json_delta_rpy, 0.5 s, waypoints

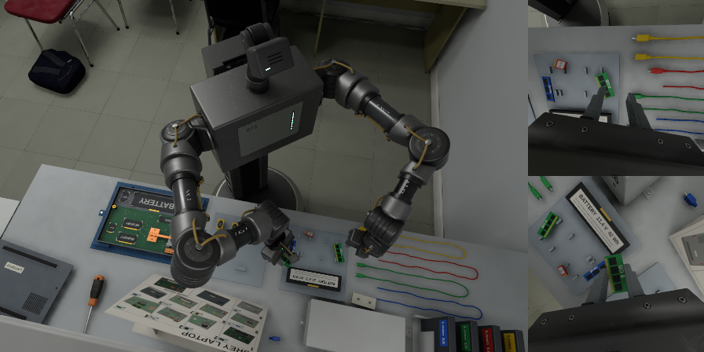R 455 -116 102, 29 11 -95, 44 -90 3, 28. L 534 120 92, -14 -3 -99, 77 63 -13, 38. Base. Camera 643 -290 1239, -39 20 -90, 46 89 0

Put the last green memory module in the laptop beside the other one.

{"right": {"position": {"x": 0.1, "y": -1.9, "z": 0.6}, "rotation": {"roll": -0.2, "pitch": -0.1, "yaw": 0.0}, "grip": 0.00}, "left": {"position": {"x": 4.3, "y": -18.5, "z": -30.7}, "rotation": {"roll": 8.1, "pitch": 14.1, "yaw": 24.1}}}
